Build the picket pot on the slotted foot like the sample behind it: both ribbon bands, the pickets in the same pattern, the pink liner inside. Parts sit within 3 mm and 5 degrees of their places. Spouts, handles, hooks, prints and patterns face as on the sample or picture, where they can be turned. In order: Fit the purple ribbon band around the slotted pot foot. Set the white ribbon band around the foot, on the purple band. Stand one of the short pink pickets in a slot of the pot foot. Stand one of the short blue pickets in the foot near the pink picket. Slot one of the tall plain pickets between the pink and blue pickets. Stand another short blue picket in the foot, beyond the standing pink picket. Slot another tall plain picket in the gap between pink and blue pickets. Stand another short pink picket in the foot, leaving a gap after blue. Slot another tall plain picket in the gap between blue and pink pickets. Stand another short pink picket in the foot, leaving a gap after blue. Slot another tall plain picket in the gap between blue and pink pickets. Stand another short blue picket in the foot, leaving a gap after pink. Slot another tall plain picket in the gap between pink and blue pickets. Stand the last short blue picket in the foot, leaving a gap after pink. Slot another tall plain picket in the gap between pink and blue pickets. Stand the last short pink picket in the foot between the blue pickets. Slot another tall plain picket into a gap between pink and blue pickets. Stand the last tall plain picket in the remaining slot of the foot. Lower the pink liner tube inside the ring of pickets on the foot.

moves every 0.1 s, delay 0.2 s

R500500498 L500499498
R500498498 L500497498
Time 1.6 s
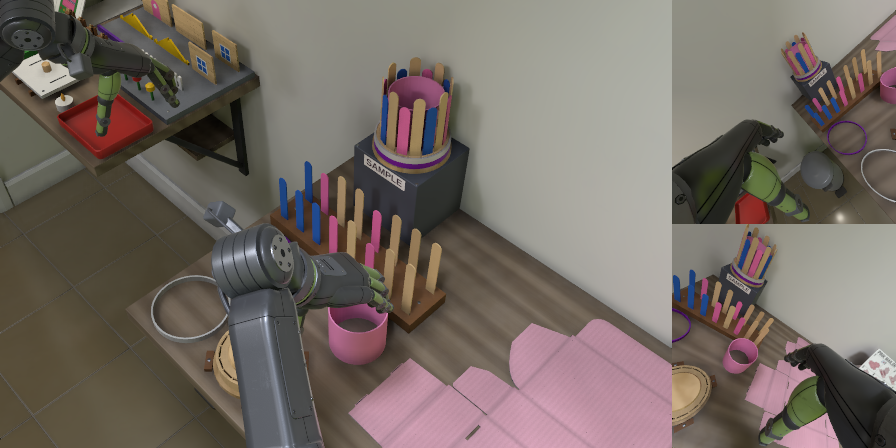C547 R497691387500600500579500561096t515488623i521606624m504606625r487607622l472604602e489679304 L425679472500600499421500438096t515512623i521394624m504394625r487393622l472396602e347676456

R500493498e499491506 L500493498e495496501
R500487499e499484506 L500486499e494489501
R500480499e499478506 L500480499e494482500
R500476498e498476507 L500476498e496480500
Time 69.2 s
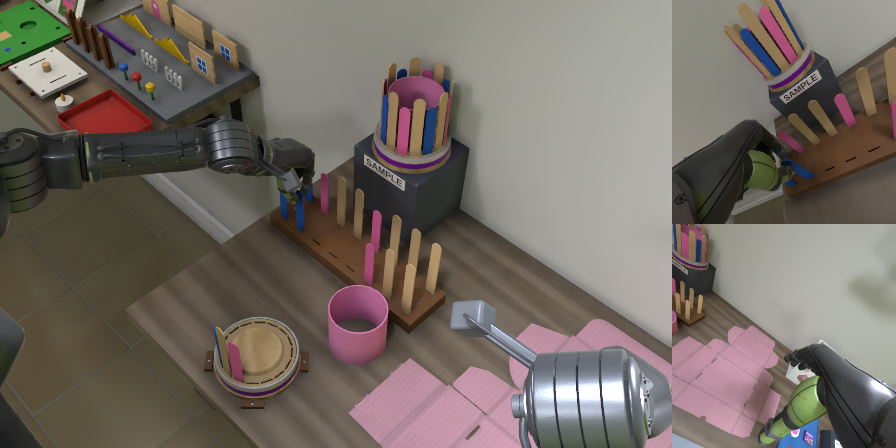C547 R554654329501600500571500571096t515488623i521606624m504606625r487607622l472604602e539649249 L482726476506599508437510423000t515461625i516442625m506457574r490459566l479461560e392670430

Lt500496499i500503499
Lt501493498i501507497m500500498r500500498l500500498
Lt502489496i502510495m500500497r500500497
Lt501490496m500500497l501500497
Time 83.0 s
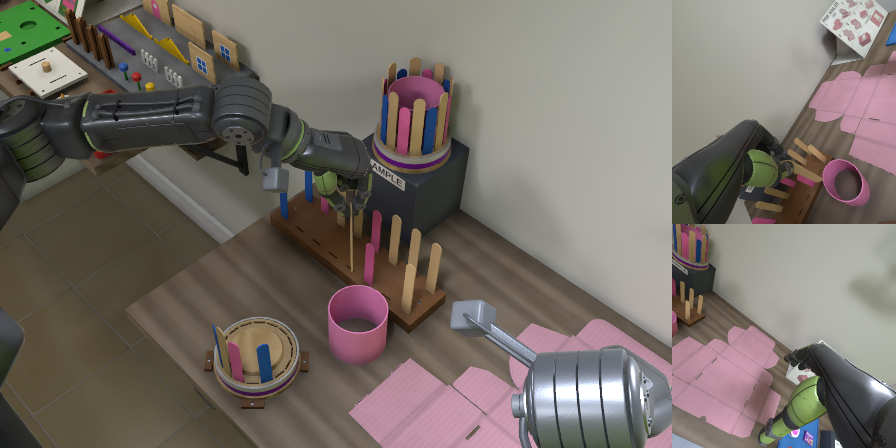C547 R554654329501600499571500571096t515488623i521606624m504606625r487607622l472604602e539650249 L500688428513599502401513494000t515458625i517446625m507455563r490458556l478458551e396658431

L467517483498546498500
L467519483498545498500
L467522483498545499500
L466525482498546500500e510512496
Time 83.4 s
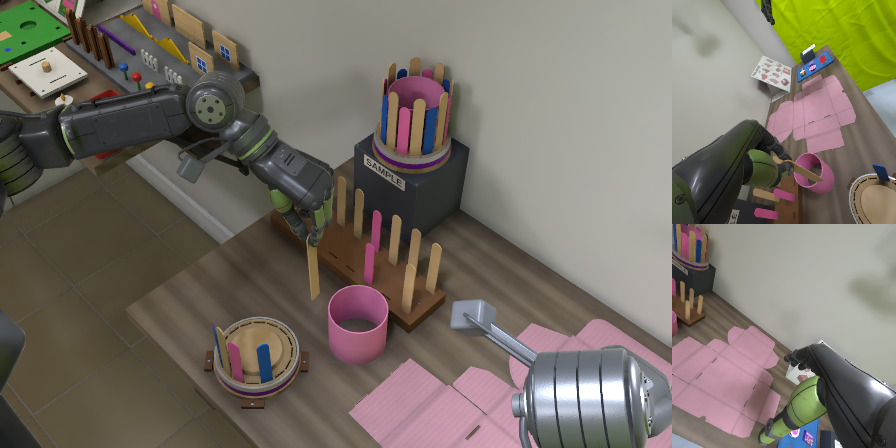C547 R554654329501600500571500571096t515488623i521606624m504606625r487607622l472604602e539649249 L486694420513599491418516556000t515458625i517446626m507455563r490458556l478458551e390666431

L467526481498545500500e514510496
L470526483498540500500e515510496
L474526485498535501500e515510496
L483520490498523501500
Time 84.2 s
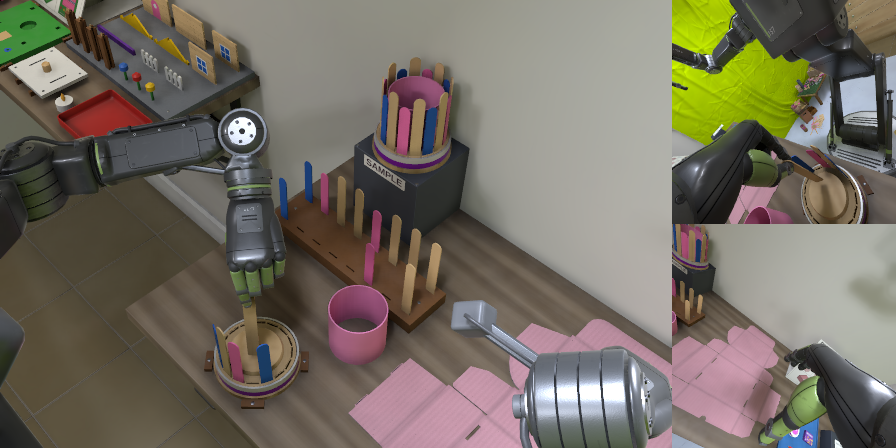C547 R554654329501600500571500571096t515488623i521606624m504606625r487607622l472604602e539649249 L468710409501598480489520597000t515458624i517446626m507455563r490457556l478458551e397673428

hold
hold
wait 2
L499502493
L499504487500499500500
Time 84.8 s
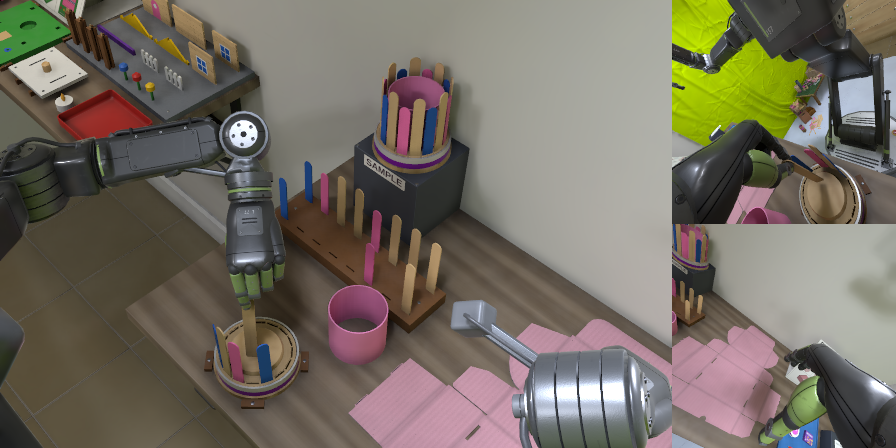C547 R554654329501600500571500571096t515488623i521606624m504606625r487607622l472604602e539649249 L468711409501598480489520597000t516458624i517446625m507455563r490457556l478458551e397673428

L499505485
L499504486500499500500
L500504488
L499505490500499499500
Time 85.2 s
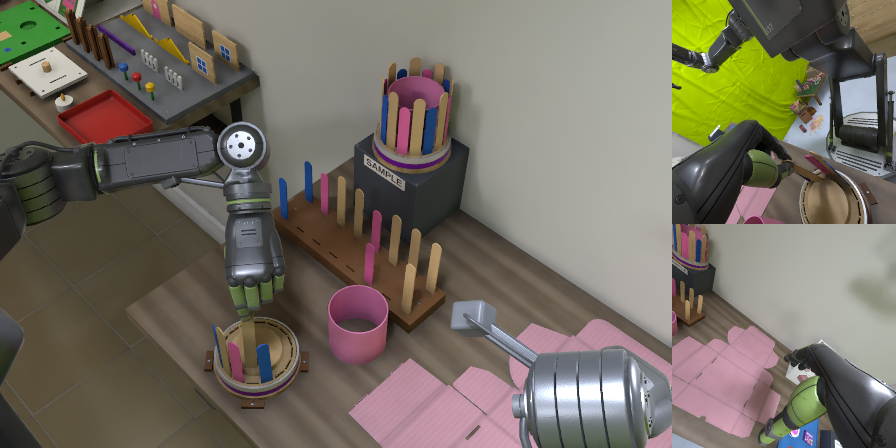C547 R554654329501600500571500571096t515488623i521606624m504606625r487607622l472604602e539649249 L468712405501598480488520597000t516458624i517446625m507455563r490457556l478458551e396675428

L499505493
L499504496
L500503498
hold
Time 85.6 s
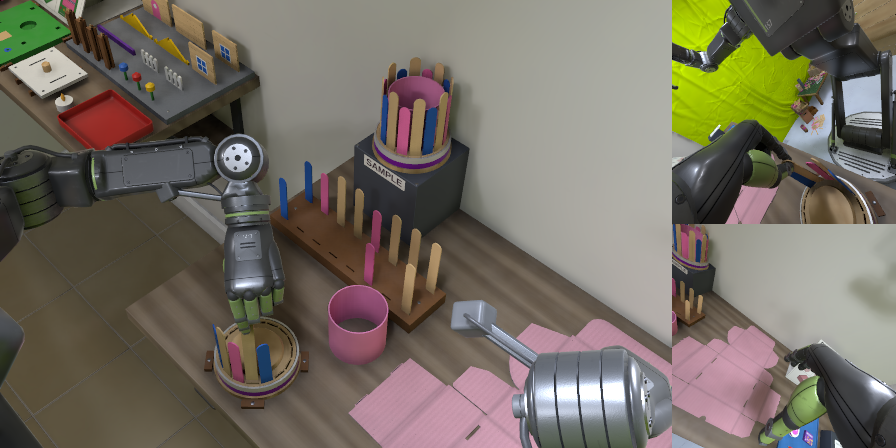C547 R554654329501600500571500571096t515488623i521606624m504606625r487607622l472604602e539649249 L468714401502598480487520597000t516458624i517446625m507455563r490457556l478458551e395676428

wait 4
L499502499t503490497
L500504498
L500506497
L500505497
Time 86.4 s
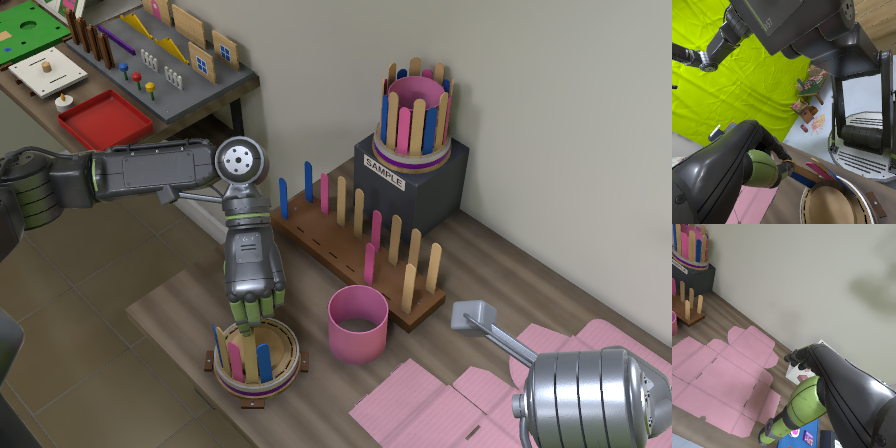C547 R554654329501600500571500571096t515488623i521606624m504606625r487607622l472604602e539649249 L468715401502598480487520597000t516458624i518446625m507455563r490457556l478458551e395677427

hold
hold
hold
L498503495505499500500
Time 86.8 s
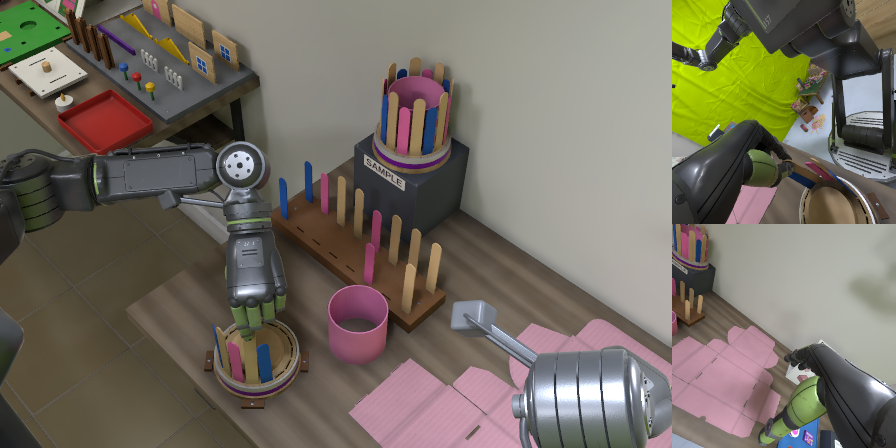C547 R554654329501600500571500571096t515488623i521606624m504606625r487607622l472604602e539649249 L469716400502598480487520597000t516458624i518446626m507455563r490457556l478458551e395677427

L497504490509498499500
L497503492
hold
L499502500501500500500
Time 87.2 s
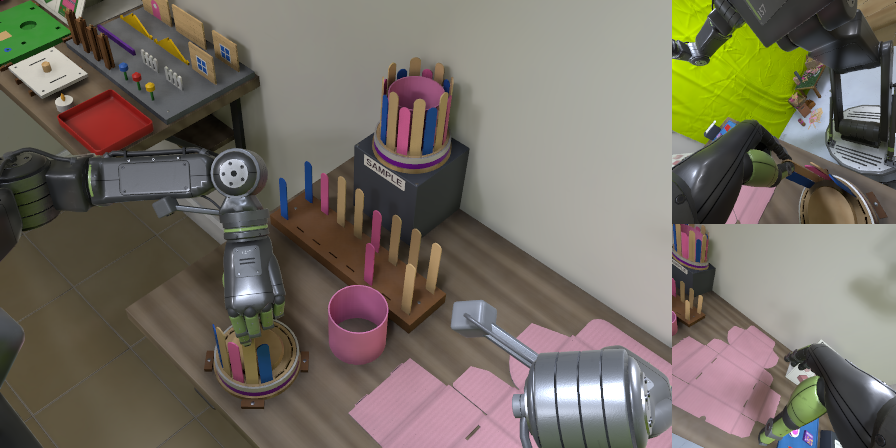C547 R554654329501600500571500571096t515488623i521606624m504606625r487607622l472604602e539649249 L468716397503599488485512598000t516458624i518446626m507455563r490457556l478458551e394677428

L499502500
hold
hold
L499505500
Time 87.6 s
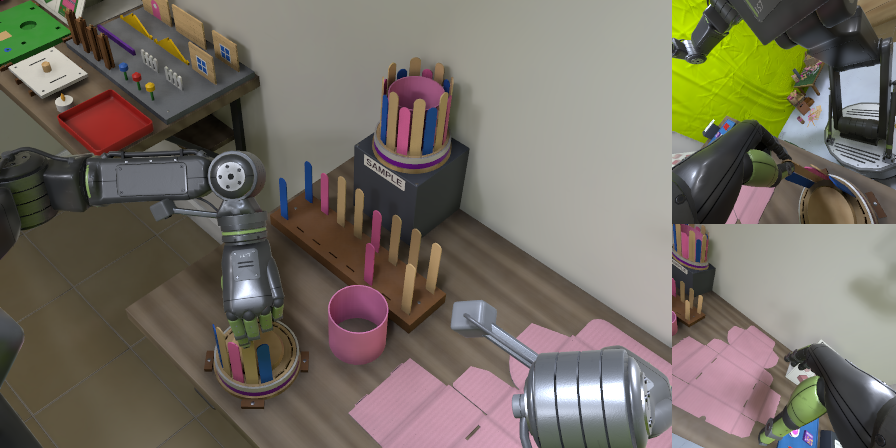C547 R554654329501600500571500571096t515488623i521606624m504606625r487607622l472604602e539649249 L468716397503599489485511598000t516458624i518446626m507455563r490457556l478458551e394676428

L499508500
L499511500
L499512501
L499511500
L499508500
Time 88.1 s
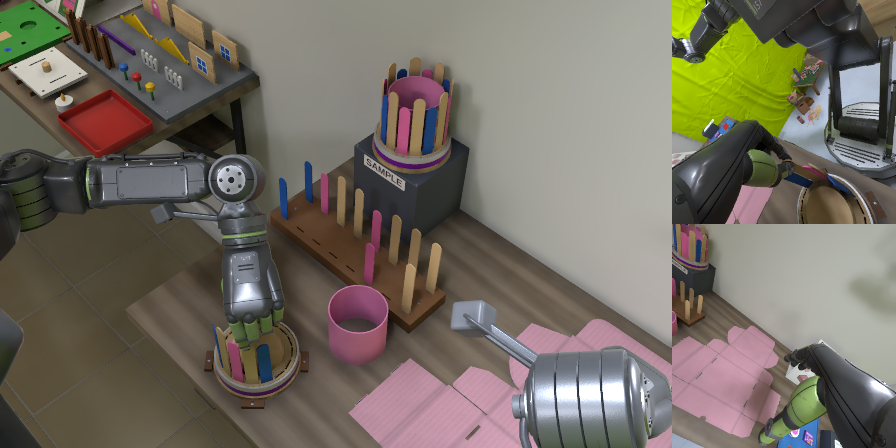C547 R554654329501600500571500571096t515488623i521606624m504606625r487607622l472604602e539649249 L468719397503599489485511598000t516458624i518446626m507455563r490457556l478458551e394678427

L499505500
hold
hold
L499504500
L499505500
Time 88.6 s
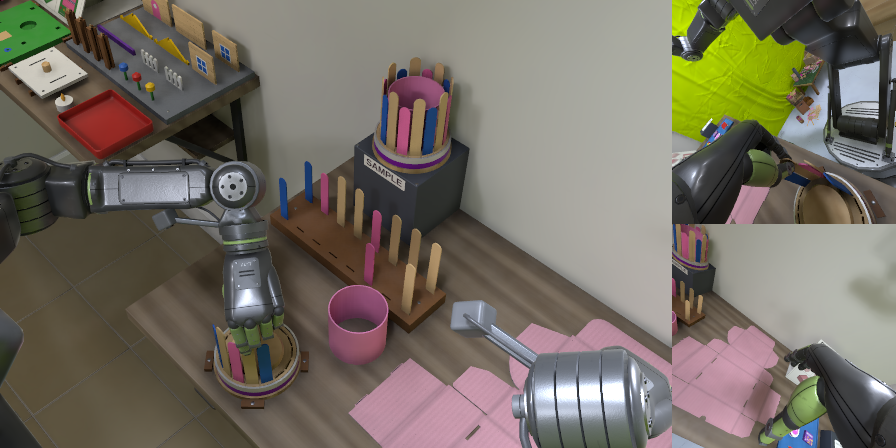C547 R554654329501600500571500571096t515488623i521606624m504606625r487607622l472604602e539649249 L468721397503599489485511598000t517458624i518446625m507455563r490457556l478458551e393678427

L499505500
hold
hold
L499504500
hold
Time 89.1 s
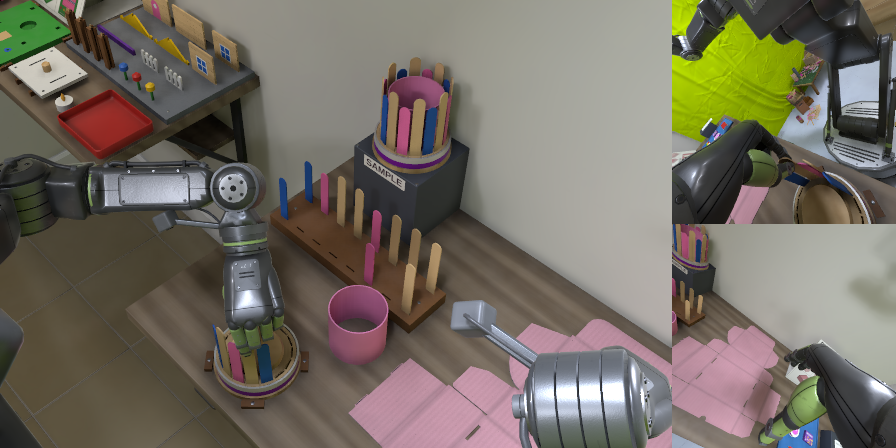C547 R554654329501600500571500571096t515488623i521606624m504606625r487607622l472604602e539649249 L468722397503599489485511598000t517458624i518446625m507455563r490457556l478458551e393679427

L499504500
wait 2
Lt500495498i500506498
Lt500501500i500501500
Lt500502500i500498500
Lt500504500i500496500
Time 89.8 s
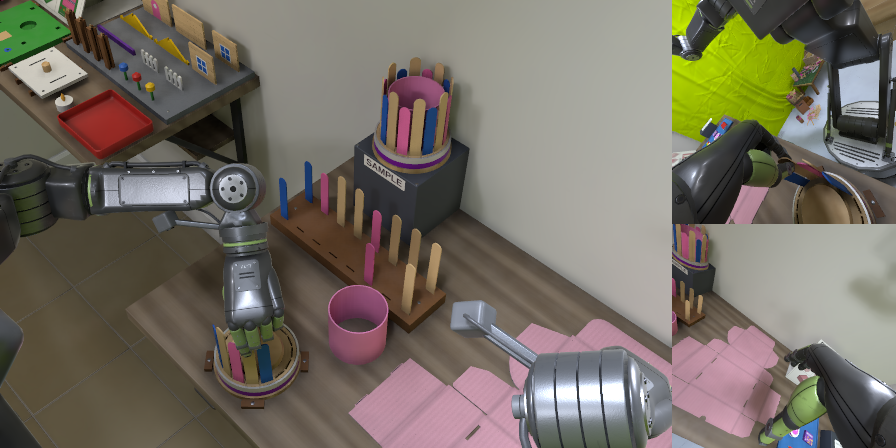C547 R554654329501600500571500571096t515488623i521606624m504606625r487607622l472604602e539649249 L468722397503599489485511598000t516459625i517445626m507455563r490457556l478458551e393679427

Lt500510500i499490500m500500502r500501502l500501501
Lt499510500i498491500m500500504r500500504l501502505
Lt499507500i498496500m500501504r500501504l500501504
Lm500501507l501502504
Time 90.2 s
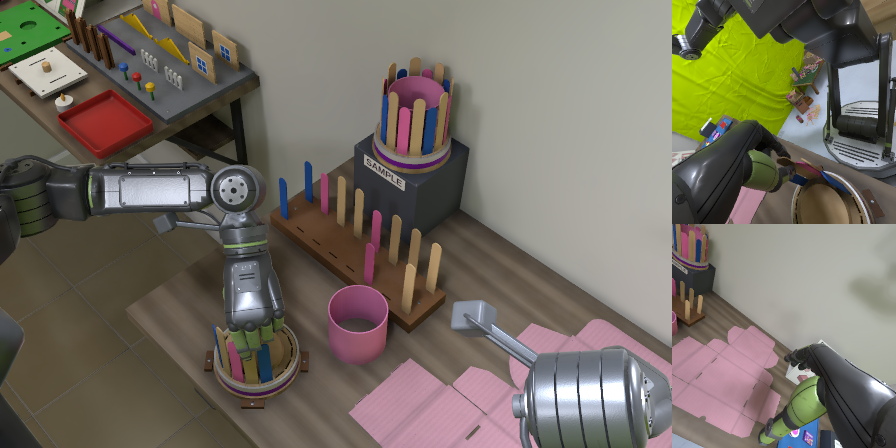C547 R554654329501600500571500571096t515488623i521606624m504606625r487607622l472604602e539649249 L468723398502599489485511598006t516467625i516437626m507455565r490458558l478460552e393679427

Lm500500504r500503504l500501504
Lm500499504r500502504l501501504
Lm500500502r500501504l500499503
Lm499500502l500500501
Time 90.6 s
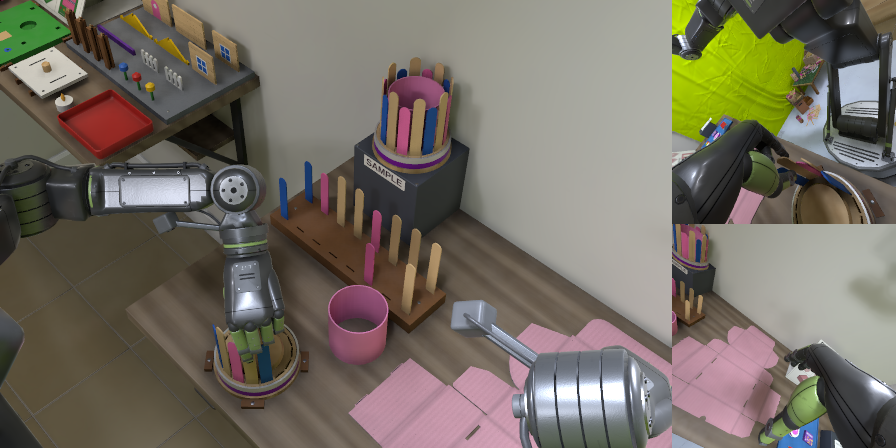C547 R554654329501600500571500571096t515488623i521606624m504606625r487607622l472604602e539649249 L468723398503599489485511598008t515470625i515437626m507456571r490460563l479461558e393679427

L499495500m499500502r500500502l500500501
L499485500m500500502
L503475503500496500500e500487504
L508469509500489500500e499484505
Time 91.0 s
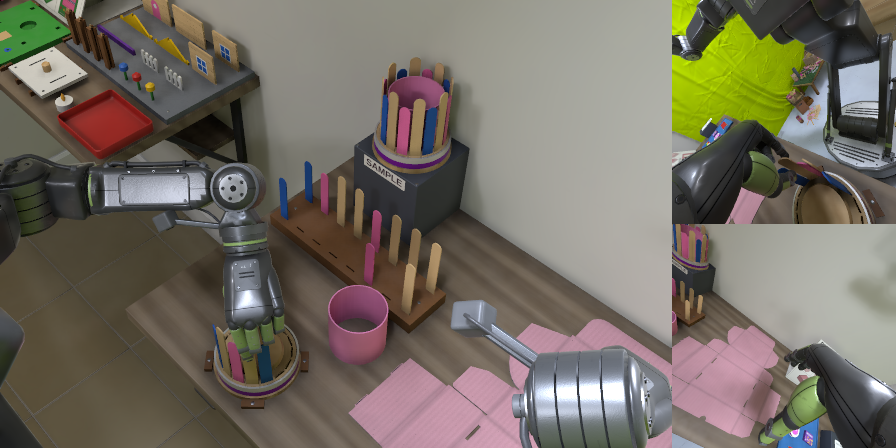C547 R554654329501600500571500571096t515488623i521606624m504606625r487607622l472604602e539649249 L468720398503599489485511598008t515470625i515437626m506456573r490460566l478461560e393678427

L515475517500479500500e495488504
L523489525500468500500e492493503
L526500530500462500500e489496502
L526504530500459500500e488498501
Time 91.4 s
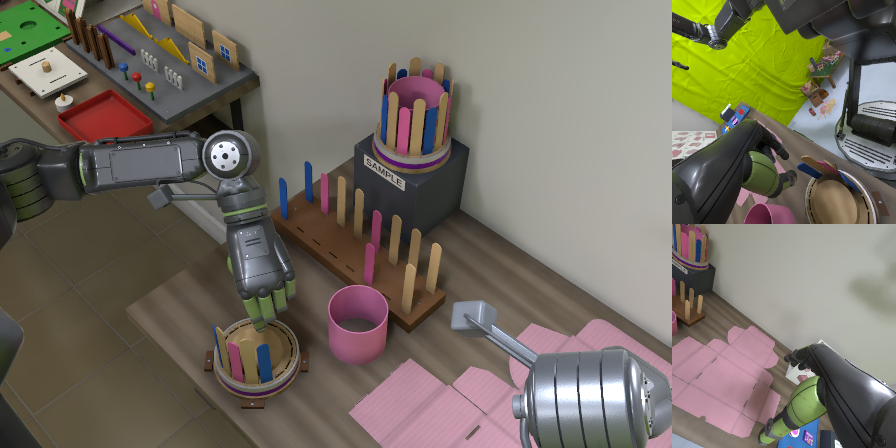C547 R554654329501600500571500571096t515488623i521606624m504606625r487607622l472604602e539649249 L475710405505599490457511590008t515470625i515437626m507456574r490460566l478461560e392673429

L526505528500459499500e490498501
L526506527500458499500
L525505527500458500500
L525504527501459500500
